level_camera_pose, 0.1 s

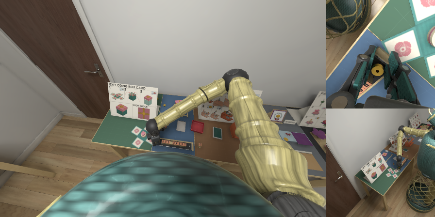R -57 780 311, 0 100 0, -29 0 96, 28. Base. Camera 825, 0 78 62, 100 0 0
R486695328500600500471500596028 B500500500

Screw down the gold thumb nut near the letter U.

R487695326500600500433500574028
